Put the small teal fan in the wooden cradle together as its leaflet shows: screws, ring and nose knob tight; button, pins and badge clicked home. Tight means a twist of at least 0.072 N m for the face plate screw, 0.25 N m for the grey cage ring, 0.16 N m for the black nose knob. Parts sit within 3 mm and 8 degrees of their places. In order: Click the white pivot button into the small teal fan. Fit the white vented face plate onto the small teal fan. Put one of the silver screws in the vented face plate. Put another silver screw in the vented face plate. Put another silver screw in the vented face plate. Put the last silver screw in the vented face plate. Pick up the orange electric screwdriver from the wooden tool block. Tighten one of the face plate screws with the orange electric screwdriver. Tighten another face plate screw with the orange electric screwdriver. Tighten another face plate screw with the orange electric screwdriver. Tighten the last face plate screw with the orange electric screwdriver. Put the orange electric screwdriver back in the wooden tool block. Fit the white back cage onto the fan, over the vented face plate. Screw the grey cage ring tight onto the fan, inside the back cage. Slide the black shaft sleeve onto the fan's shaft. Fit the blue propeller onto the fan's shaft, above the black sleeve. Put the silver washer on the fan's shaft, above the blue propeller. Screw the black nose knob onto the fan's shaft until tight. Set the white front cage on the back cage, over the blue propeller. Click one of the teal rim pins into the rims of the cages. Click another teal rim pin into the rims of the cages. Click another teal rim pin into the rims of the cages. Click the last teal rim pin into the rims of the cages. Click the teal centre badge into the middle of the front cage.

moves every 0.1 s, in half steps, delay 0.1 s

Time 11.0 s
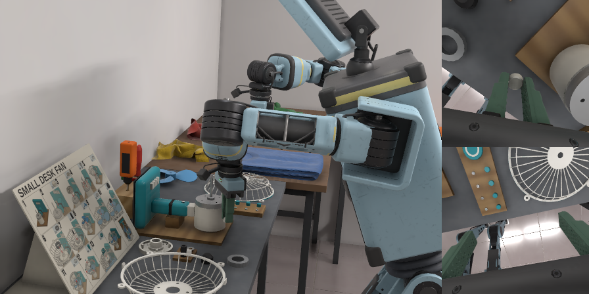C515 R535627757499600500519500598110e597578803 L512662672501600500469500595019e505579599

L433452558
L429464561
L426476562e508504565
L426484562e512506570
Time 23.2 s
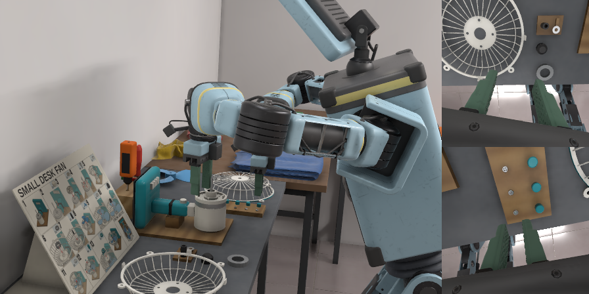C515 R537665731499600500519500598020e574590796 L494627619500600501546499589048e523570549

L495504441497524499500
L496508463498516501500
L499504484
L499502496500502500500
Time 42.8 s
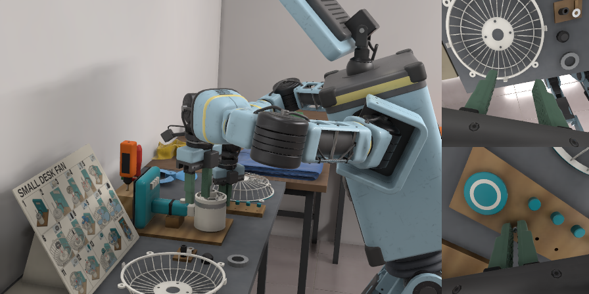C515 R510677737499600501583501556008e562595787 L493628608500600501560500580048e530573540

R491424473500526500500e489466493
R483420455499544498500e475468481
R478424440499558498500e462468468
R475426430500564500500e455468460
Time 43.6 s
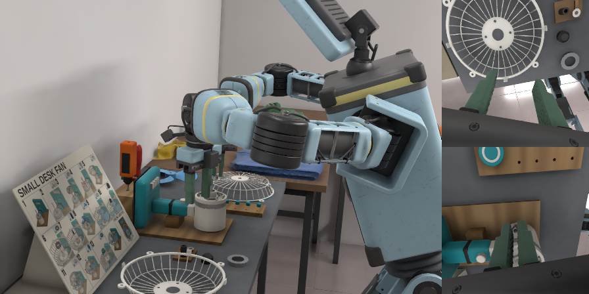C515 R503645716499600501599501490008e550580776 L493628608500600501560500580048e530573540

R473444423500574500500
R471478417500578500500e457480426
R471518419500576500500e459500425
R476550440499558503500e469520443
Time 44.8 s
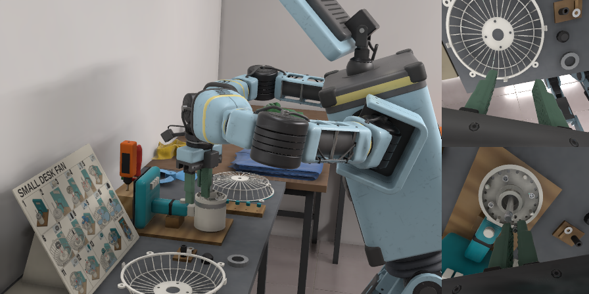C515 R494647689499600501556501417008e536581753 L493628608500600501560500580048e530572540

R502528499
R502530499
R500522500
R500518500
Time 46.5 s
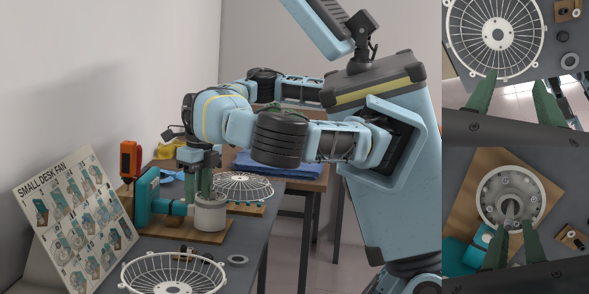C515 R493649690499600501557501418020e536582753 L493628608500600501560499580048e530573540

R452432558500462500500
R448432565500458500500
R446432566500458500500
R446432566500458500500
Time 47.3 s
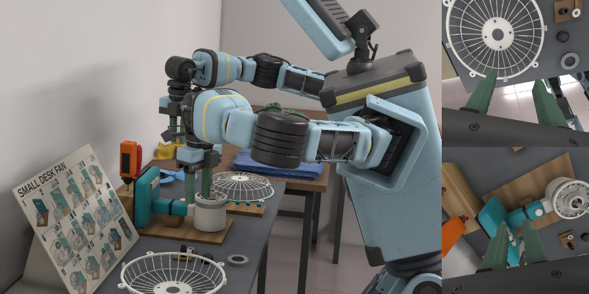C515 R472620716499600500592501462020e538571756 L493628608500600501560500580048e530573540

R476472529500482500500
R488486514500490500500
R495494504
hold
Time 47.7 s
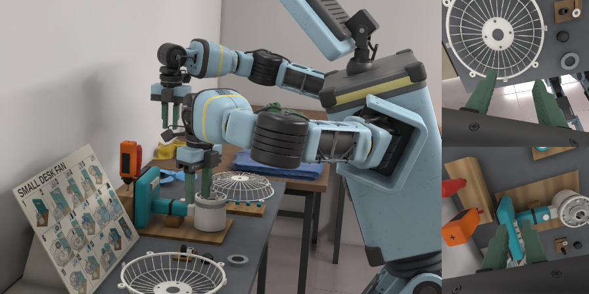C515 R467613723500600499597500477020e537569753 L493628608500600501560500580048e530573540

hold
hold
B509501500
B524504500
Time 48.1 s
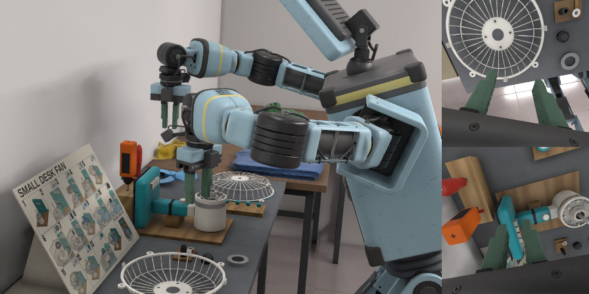C515 R467613723500600500597500477020e537569753 L493628608500600501560500580048e530573540

B539507500
B549508500
R492506501502500499500 B552508500
B549508500
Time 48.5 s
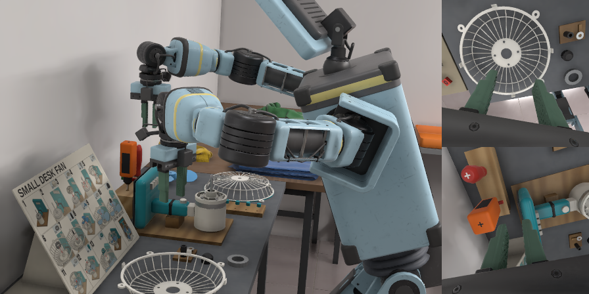C515 R448613724500600500597500477020e523569753 L475628608500600501560499580048e516573540

B539507500
B524504500
hold
hold
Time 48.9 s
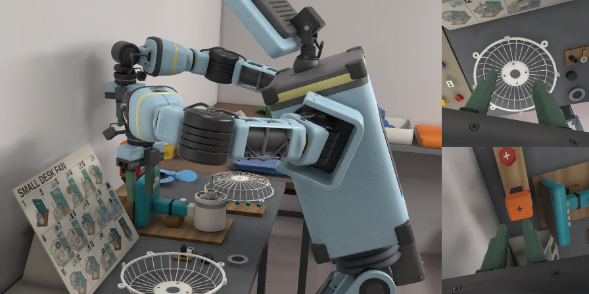C515 R433614724500600500597500477020e505569754 L459628609501600501560499580048e498572541

hold
hold
hold
hold
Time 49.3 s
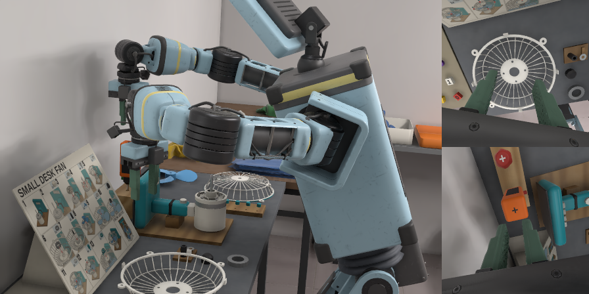C515 R435613724499600500597501477020e506569754 L461628609500600501560500580048e498572541

hold
hold
hold
hold
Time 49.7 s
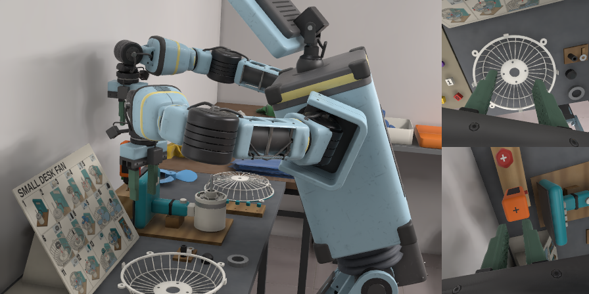C515 R435613724499600500597501477020e505569754 L461628609500600501560500580048e498573541

R501518502500500500540
R504536505500500500540
R506550506500500500533
R504554507
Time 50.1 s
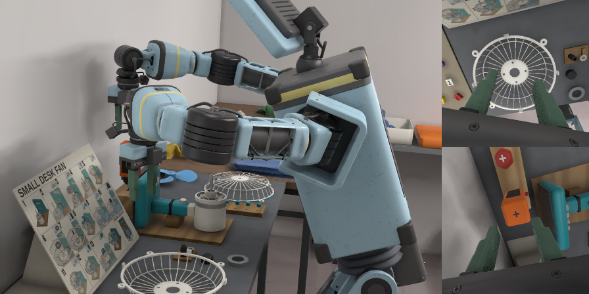C515 R435618725499600500597501477051e506571755 L461628609500600501560500580048e498573541

R502562506500498500500
R501568502
R500570500
R500570500
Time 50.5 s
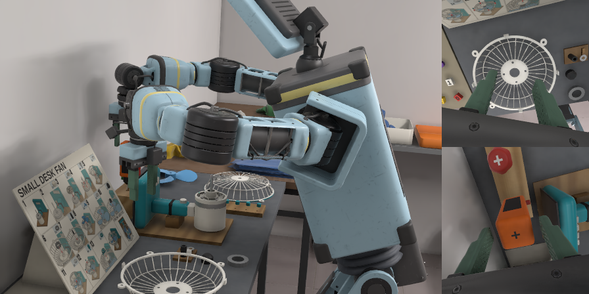C515 R435632726499600500598501478062e506577758 L461628609500600501560500580048e498573541

R502570499
R500566500
R500540500
hold
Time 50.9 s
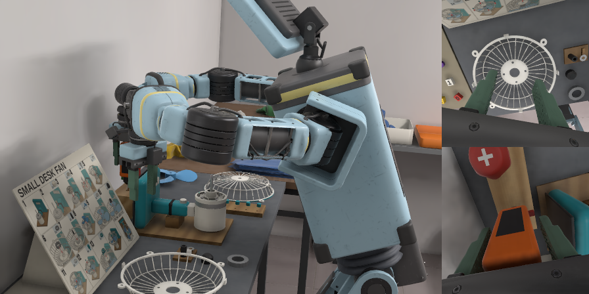C515 R435646726500600501598501478062e505585758 L461628609500600501560500580048e498573541

R500500500
R500500500
R500500500499500498463
hold
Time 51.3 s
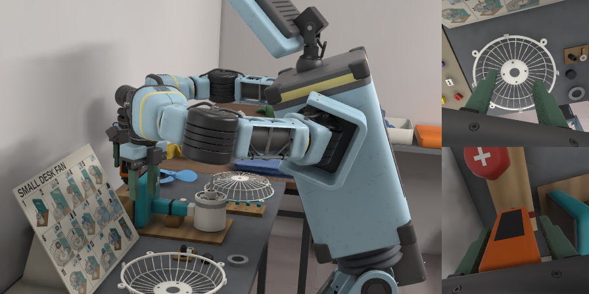C515 R435647726499600500598501478060e505586758 L461628609500600501560500580048e498572541

hold
hold
R500494500
R500462500
R500424500
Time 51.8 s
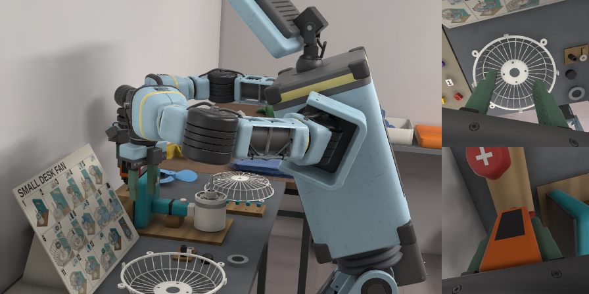C515 R435646726500600500598500478042e505586758 L461628609500600501560500580048e498573541

R500402500
R504404499
R514408491
R528414482
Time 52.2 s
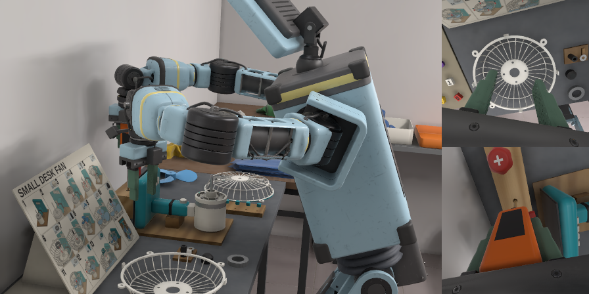C515 R436628726500600500598500478042e506577758 L461628609500600501560500580048e498572541

R545416471
R559418462e523450520
R574434455
R583454450500498500500
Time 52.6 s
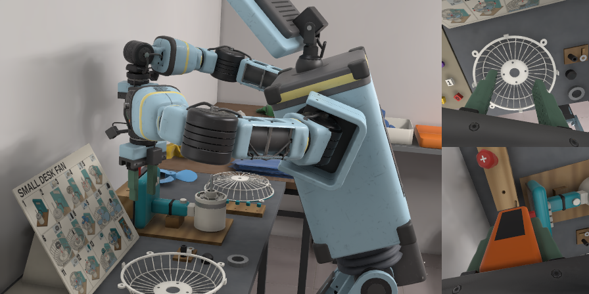C515 R445610720499600500598501478042e509567761 L461628609500600501560499580048e498573541

R588478446
R591494443
R592510440
R592518440
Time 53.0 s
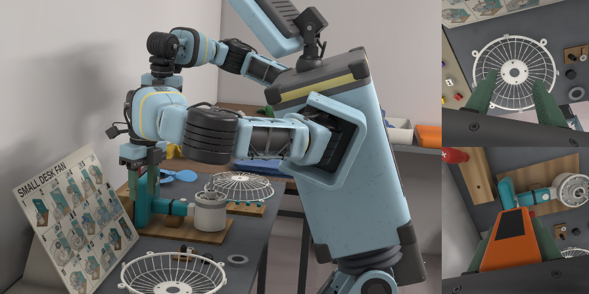C515 R463605708499600501598501479042e513563766 L461628609500600501560499580048e498573541

R593526442499498498500e503496503
R589528444e498494492
R578530449
R566532457
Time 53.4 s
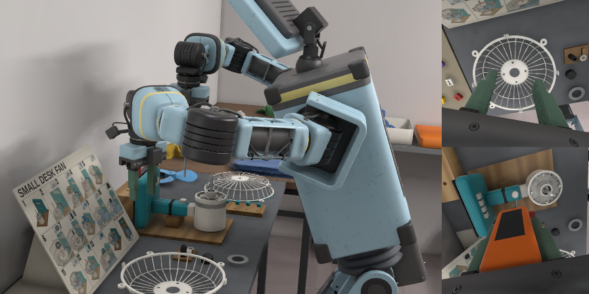C515 R483610696499600501598501480042e514562766 L461628609500600501560499580048e498573541

R545530471
R526520483
R513510494
R504502499
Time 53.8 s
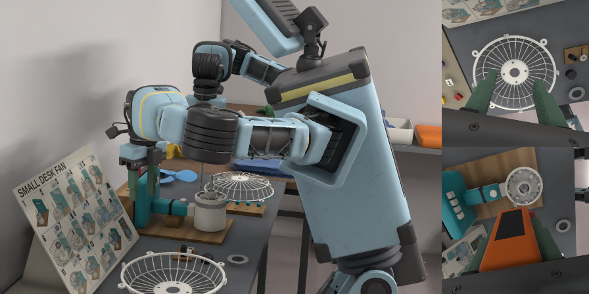C515 R493616689499600501598501480042e512563764 L461628609500600501560499580048e498572541

hold
hold
R500508500
R500518500
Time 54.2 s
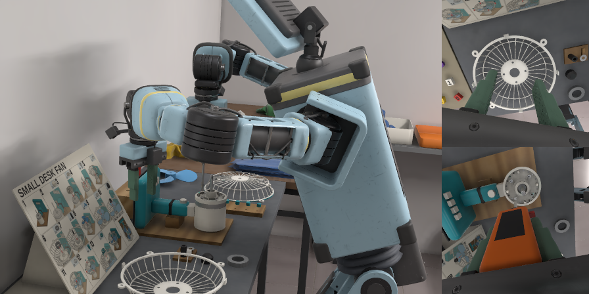C515 R493616689499600500598501480042e512563764 L461628609500600501560500580048e498572541

R501522502
R501520502
R500516500
R500514500
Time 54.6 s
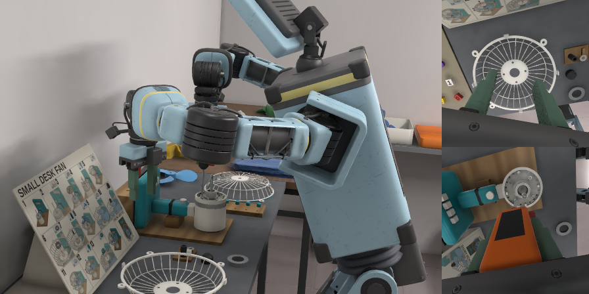C515 R494621689499600500598501480042e511566764 L461628609500600501560500580048e498572541

hold
hold
R498514501
hold
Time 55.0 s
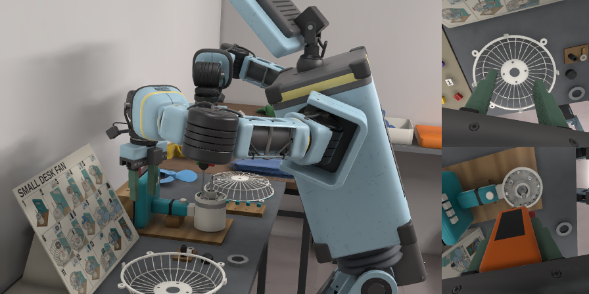C515 R494621689499600500598501480042e511566764 L461628609500600501560500580048e498572541

hold
hold
hold
R500514500
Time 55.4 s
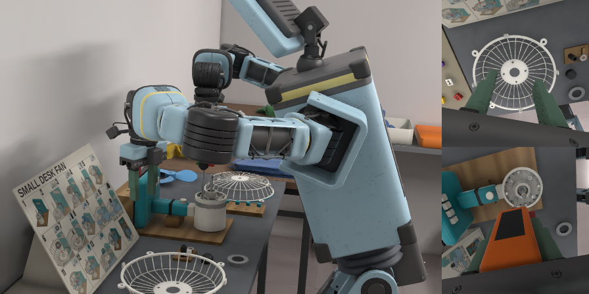C515 R494621689500600500598501480042e511566764 L461628609500600501560500580048e498572541

hold
hold
hold
R498514501
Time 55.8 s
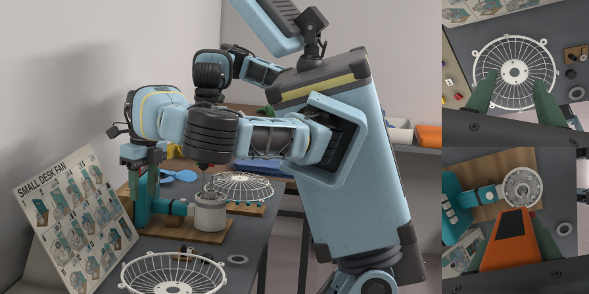C515 R494621689499600500598501480042e511566764 L461628609500600501560500580048e498572541

hold
hold
hold
R500514500
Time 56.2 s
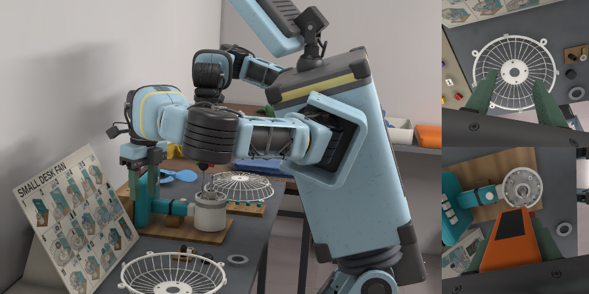C515 R494622689500600500598500480042e511567764 L461628609500600501560500580048e498572541

hold
hold
hold
hold
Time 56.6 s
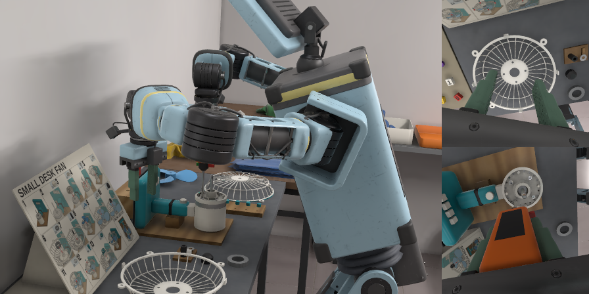C515 R494622689499600500598501480042e511567764 L461628609500600501560500580048e498572541

R498514501
hold
hold
hold
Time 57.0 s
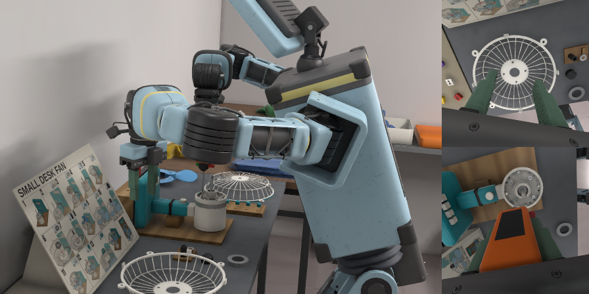C515 R494622689499600500598501480042e511567764 L461628609500600501560500580048e498572541

hold
R500512500500500500500
hold
hold
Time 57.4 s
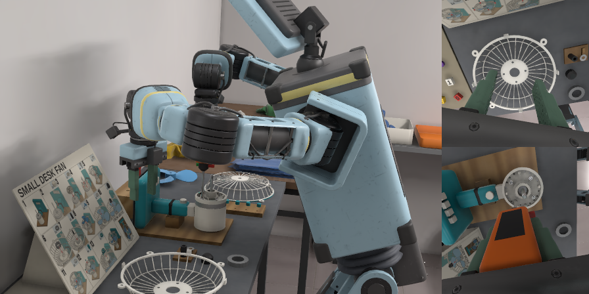C515 R494622689499600501598501482042e511567764 L461628609500600501560500580048e498572541

hold
hold
hold
R498504501500500500500
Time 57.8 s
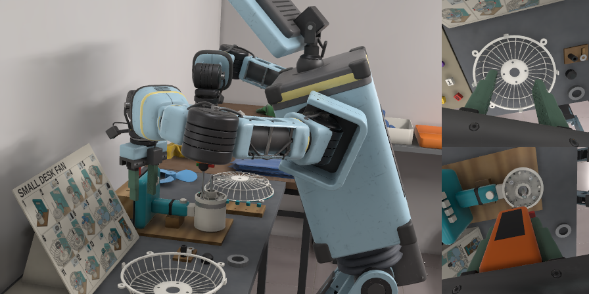C515 R494622689499600501598501483042e511567764 L461628609500600501560500580048e498572541

R498496501500496500500
R498482501
R502470499
R508468491500504500500
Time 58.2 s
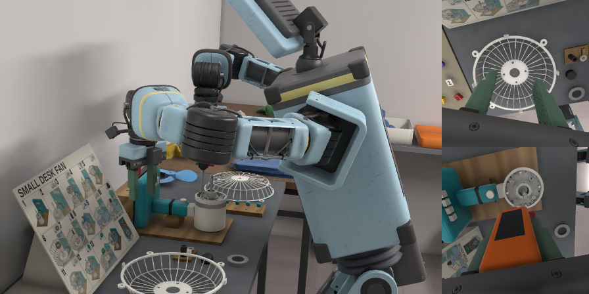C515 R493620689499600500599501484042e511567764 L460628609500600501560500580048e498572541

R518480484500508500500e500476487
R528490482500506500500
R540496487
R540500500
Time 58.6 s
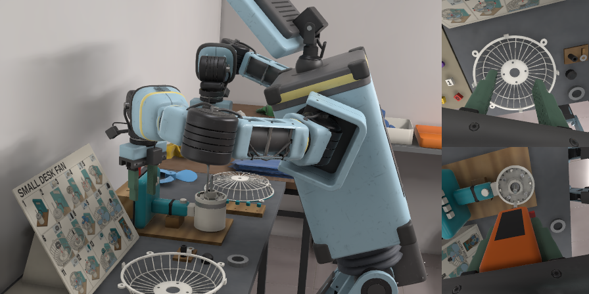C515 R498616686499600501598501481042e511562762 L461628609500600501560499580048e498573541

R534504508
R520502508
hold
hold
